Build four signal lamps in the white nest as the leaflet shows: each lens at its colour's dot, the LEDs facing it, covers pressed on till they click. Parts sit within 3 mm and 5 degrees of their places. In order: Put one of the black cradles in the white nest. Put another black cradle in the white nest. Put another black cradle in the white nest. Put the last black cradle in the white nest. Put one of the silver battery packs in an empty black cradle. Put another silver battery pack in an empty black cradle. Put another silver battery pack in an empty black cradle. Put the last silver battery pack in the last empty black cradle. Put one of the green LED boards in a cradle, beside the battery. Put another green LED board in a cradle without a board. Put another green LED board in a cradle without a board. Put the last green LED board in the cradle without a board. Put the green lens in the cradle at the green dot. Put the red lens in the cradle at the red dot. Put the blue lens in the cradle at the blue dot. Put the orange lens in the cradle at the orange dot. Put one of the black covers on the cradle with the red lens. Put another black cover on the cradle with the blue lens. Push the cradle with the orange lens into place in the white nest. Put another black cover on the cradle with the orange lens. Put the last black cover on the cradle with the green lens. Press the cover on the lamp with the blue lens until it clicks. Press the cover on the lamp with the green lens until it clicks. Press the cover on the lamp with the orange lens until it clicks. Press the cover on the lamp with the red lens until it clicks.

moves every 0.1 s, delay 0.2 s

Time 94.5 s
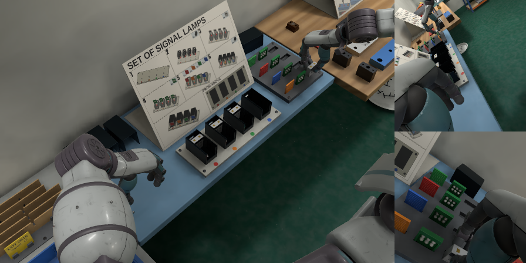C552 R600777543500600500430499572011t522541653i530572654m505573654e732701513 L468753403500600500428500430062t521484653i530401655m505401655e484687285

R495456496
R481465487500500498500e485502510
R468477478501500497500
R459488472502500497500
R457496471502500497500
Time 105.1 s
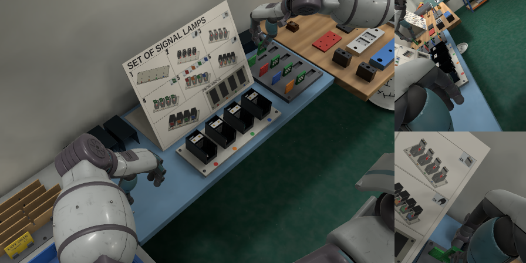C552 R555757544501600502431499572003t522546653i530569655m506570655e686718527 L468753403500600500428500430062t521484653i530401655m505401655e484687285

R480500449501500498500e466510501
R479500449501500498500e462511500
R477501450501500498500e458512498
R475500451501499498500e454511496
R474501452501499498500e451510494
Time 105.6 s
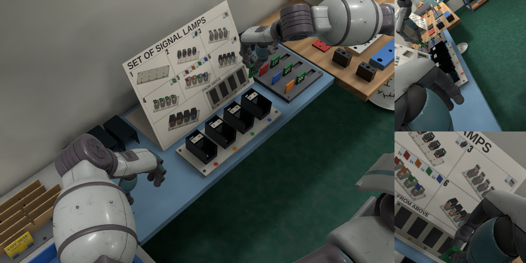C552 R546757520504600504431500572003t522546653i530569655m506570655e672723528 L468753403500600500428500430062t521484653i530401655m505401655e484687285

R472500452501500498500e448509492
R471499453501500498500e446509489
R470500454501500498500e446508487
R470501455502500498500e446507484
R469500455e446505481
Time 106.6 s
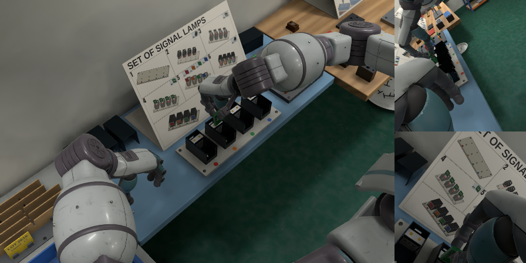C552 R515758470510599508430501571003t522546653i530569655m506570655e618731514 L468753403500600500428500430062t521484653i530401655m505401655e484687285

R486508480e481504485
R494506491
R499503497
hold
hold
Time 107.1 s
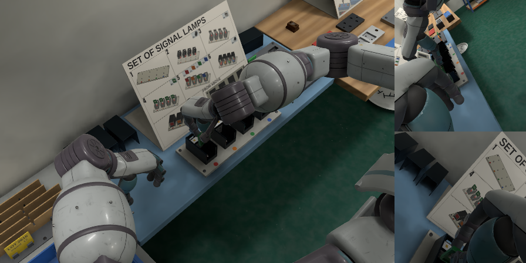C552 R505761456512599510430501572003t522546653i530569654m507569654e603732504 L467753403500600500428500430062t521484653i530401655m505401655e484687285

hold
R499502501501499500500
R499504502501499499500
R499505503501499499500
R499505502
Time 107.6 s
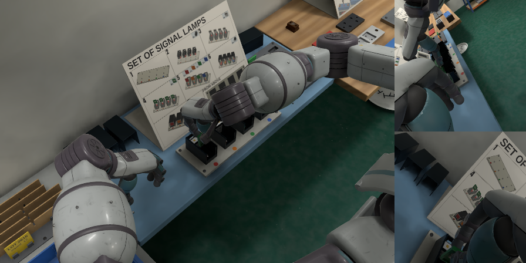C552 R505761456511599511430500571003t522546653i530569654m507569654e603732504 L468753403500600500428500430062t521484653i530401655m505401655e484687285

R499505501500499500500
R499505500
R499504499
R499503499
R500503500499500501500
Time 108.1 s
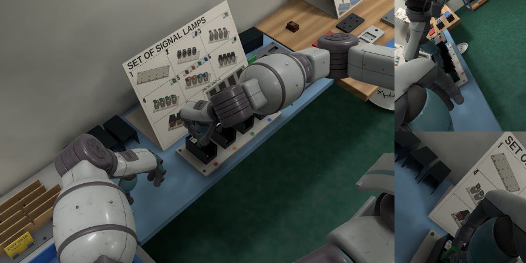C552 R505764457512599511429501570003t522546653i530569654m507569654e603733504 L468753403500600500428500430062t521484653i530401655m505401655e484687285

R502503501498500502500
R503504503496500504500
R504505504495500506500
R504505504494500506500
R503504503495500505500
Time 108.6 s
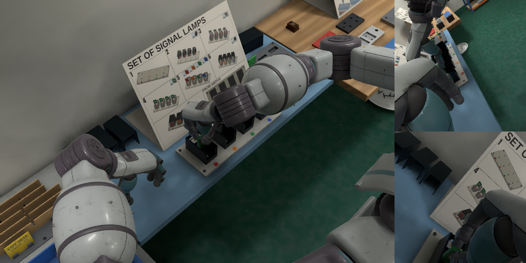C552 R505766457508599508429500570003t522546653i530569654m507569654e606735505 L468753403500600500428500430062t521484653i530401655m505401655e484687285

R502505502497500503500
R501506501e506501503
R500506500
R499506500
R500506500
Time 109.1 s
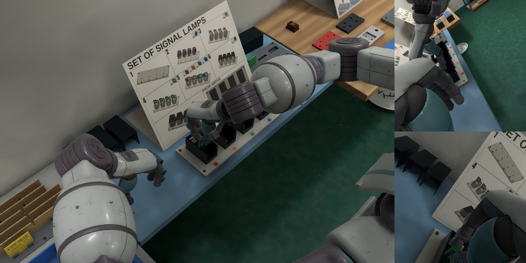C552 R506768458502600502429500570003t522546653i530569654m507569654e613739507 L468753403500600500428500430062t521484653i530401655m505401655e484687285

R500505500
R500506500
R500506500
R500506500
R499505501
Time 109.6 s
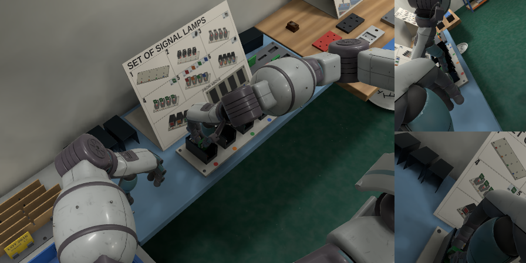C552 R506771458502600502429500570003t522545653i530569654m507569654e614740507 L468753403500600500428500430062t521484653i530401655m505401655e484687285

R499505501
R500505500
R500505500
hold
hold
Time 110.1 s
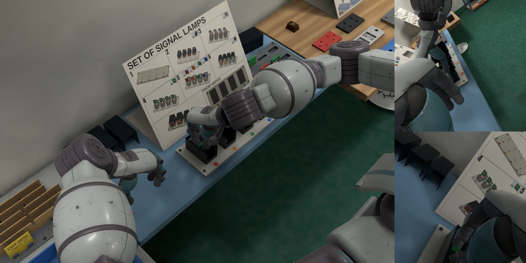C552 R506774458502600502429500570003t522545653i530568654m507569654e615741506 L468753403500600500428500430062t521484653i530401655m505401655e484687285

hold
Rt501510497i500493497m500496498
Rt500504499i500497499m500498499
Rt500499500i500501500m500501500
hold
Ri500501500m500501500
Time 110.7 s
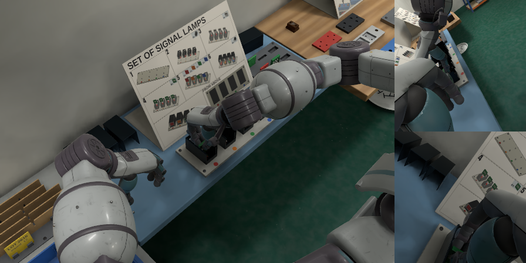C552 R506774458502600502429500570003t522545653i530569654m506569654e615742506 L468753403500600500428500430062t521484653i530401655m505401655e484687285

Rt500500499i500501500m500502500
Rt500498499i500503500m500504500
Rt500497500i500505500m500505501
Rm500506501
Rt500500501i500504500
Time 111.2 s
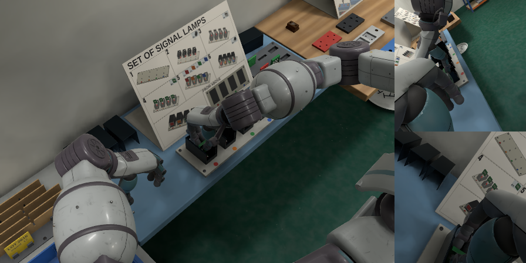C552 R506774458502600502429500570009t522541653i530571654m507570653e615742506 L468753403500600500428500430062t521484653i530401655m505401655e484687285

R499500501t501500500i500505501m500506502
R500491503t500497500i500509501m500511502
R503479506i500510501m500512502e501489508
R511476518i500506501m499506501e512486515
R521481532499500500500i500499500m499498500e528488521
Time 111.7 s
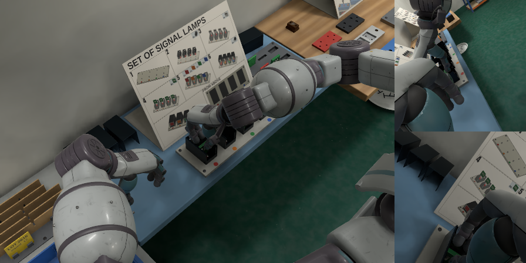C552 R507770459502600502429500570022t522538653i530580654m507581655e615740507 L467753403500600500428500430062t521484653i530401655m505401655e484687285

R528489541i500497500e540491523
R529494544i500497500e545492522
R529498544m500499500e546493520
R529500543500501500500e547493518
R529501543e548492515
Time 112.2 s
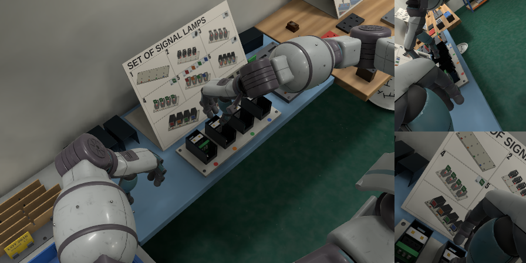C552 R520764480501600501429500570021t522537653i530579655m506579655e635734519 L468753403500600500428500430062t521484653i530401655m505401655e484687285

R529500544e548490513
R529501544499500500500e548490511
R529501544e548489509
R529499544e547488507
R529500544500501501500e545487505
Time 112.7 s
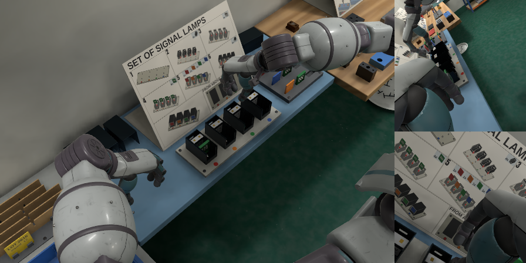C552 R534765500501600501429500571021t522537653i530579655m506579655e655731524 L468753403500600500428500430062t521484653i530401655m505401655e484687285

R529501543e544487504
R529500543e542486502
R529500544e540485500
R529500544
R529501544
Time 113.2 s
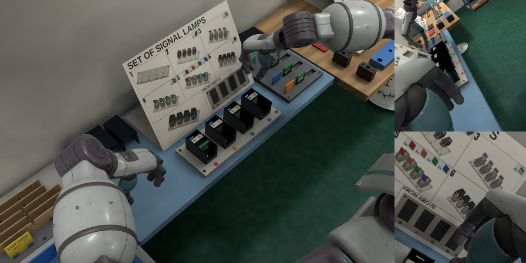C552 R550764524501600501430500571021t522537653i530579655m506579655e679724527 L468753403500600500428500430062t521484653i530401655m505401655e484687285

R529501544499501501500
R528504541
R526508539e527488496
R519512529e519491497
R512515518
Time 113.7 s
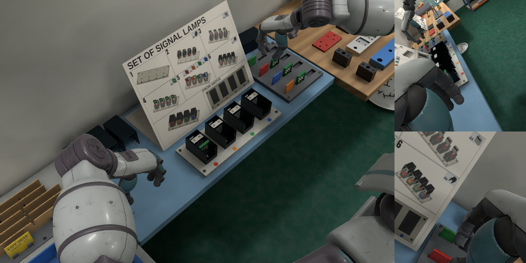C552 R565766546500600500430500572021t522537653i530579655m506579655e698717525 L468753403500600500428500430062t521484653i530401655m505401655e484687285

R505511508
R502505503
hold
hold
R501508499
R501517499500501500500
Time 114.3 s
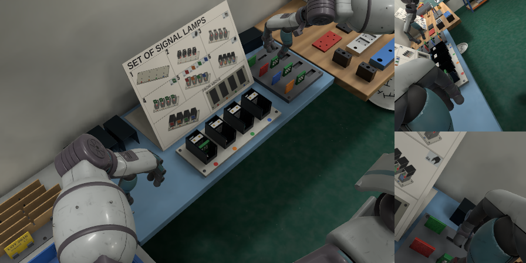C552 R570770553500600500430500572021t522537653i530579655m506579655e703715524 L468753403500600500428500430062t521484653i530401655m505401655e484687285

R501520499
R501517500
R500510499
hold
R500500500
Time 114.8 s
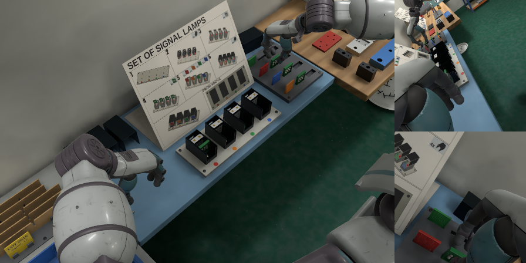C552 R570778553500600500431500572021t522537653i530579655m506579655e704718523 L468753403500600500428500430062t521484653i530401655m505401655e484687285

R500500500t500501500i500498500m500498500
Rt500505500i500494500m500495500
Rm500494500
Rt500504500i500494500m500494500
Rt500504500i500494500m500494500
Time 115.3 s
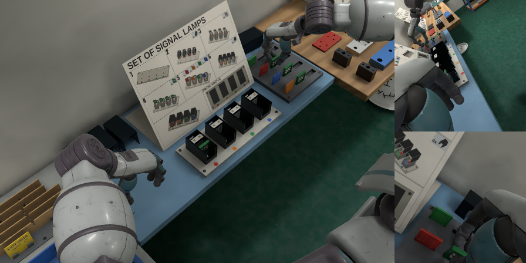C552 R570778553500600500431500572013t522541653i530574655m506575655e703718523 L468753403500600500428500430062t521484653i530401655m505401655e484687285

Rt499504500i500494500m500494500
Rt499504500i500494500m500494500
Rt500503499i500497499m500499499
Rt501508497i500495497m500498498
Rt501514495i500492496m501497497
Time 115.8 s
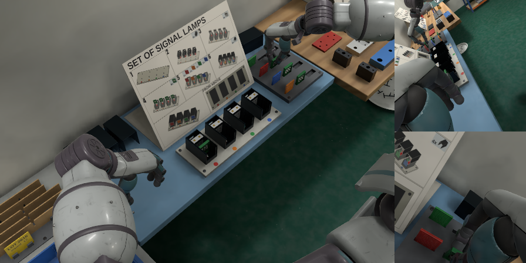C552 R570778553500600500431500572005t521543654i530568656m505568656e703718523 L468753403500600500428500430062t521484653i530401655m505401655e484687285

R500498500t501515495i499491496
R500486500m501495498
R500472500i499490497m500495498
R498460497
R495456491501500499500t502513496e495486506
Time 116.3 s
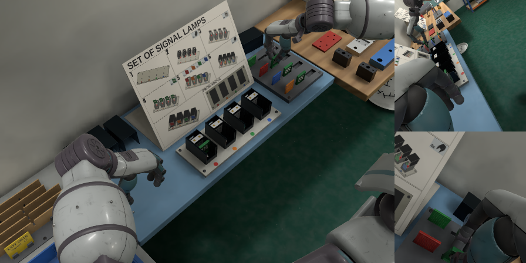C552 R570775553500600500431500572003t521545653i529568654m506569654e704717523 L468753403500600500428500430062t521484653i530401655m505401655e484687285

R487465477e485492507
R478479464501500498500e474502507
R472491456501500498500e466512506
R471496454502500498500e462513506
R471500453502500497500e459514505
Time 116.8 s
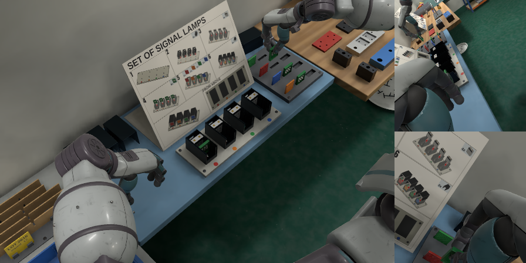C552 R562757539501600502431499572003t522545653i529568655m506569654e694715526 L468753403500600500428500430062t521484653i530401655m505401655e484687285

R472500453e456513503
R471499453501499498500e454513501
R472501453502499498500e452513500
R472500454502500498500e450512498
R472500454501500498500e448512495
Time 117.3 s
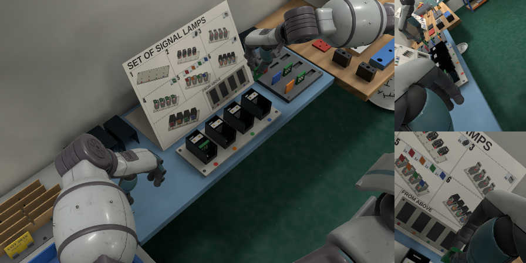C552 R547757514504600505431499572003t522545653i529568655m506569654e671722528 L468753403500600500428500430062t521484653i530401655m505401655e484687285

R471499454501500498500e446510493
R472501453502500498500e445509491
R472501453502499498500e445508488
R472500454502499498500e446507485
R473501456501500498500e448506483
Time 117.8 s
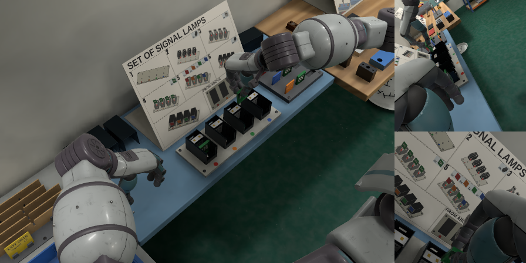C552 R533758492507599508431500572003t522545653i529568655m506569654e649727525 L468753403500600500428500430062t521484653i530401655m505401655e484687285

R475503459501500498500e453506482
R481507468e465506484
R487508479501500499500
R494506490
hold
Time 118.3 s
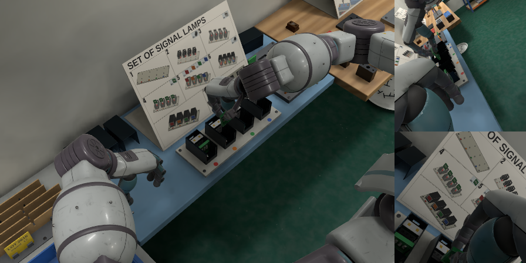C552 R521760472511599510431500572003t522545653i529568655m506569654e624730517 L467753403500600500428500430062t521484653i530401655m505401655e484687285

R501500500
hold
hold
R499502501500499501500
R499504501500499502500
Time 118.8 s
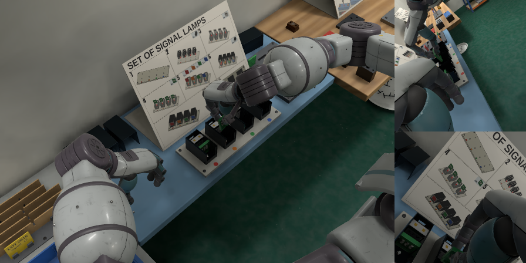C552 R520760470511599510431500572003t522545653i529568655m506569654e621731515 L468753403500600500428500430062t521484653i530401655m505401655e484687285

R500505501500499502500
R500505501500498502500
R500505501500499502500
R500505501
R500504500
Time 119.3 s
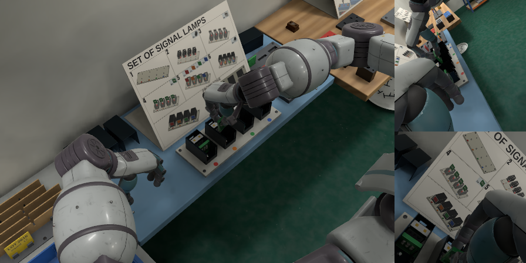C552 R520762471508599510429498570003t522545653i529568655m506569654e623732516 L468753403500600500428500430062t521484653i530401655m505401655e484687285

R499503499
R500503499499500501500
R501503501497500502500
R503504503496500504500
R504505504495500506500
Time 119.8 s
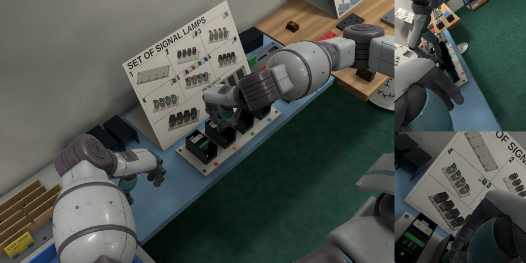C552 R520765471506599509429498571003t522545653i529568655m506569654e625734515 L467753403500600500428500430062t521484653i530401655m505401655e484687285

R504505503494500506500
R503504504495500505500
R502505502497500504500
R501505501
R500506500
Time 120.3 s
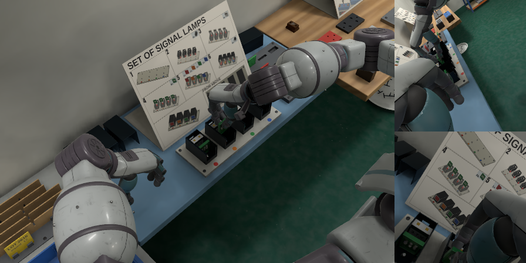C552 R521767472497600500429497571003t522545653i529568655m506569654e635738517 L468753403500600500428500430062t521484653i530401655m505401655e484687285

R500506500
R500506500e501499501
R500505500
R500505500
R500506500
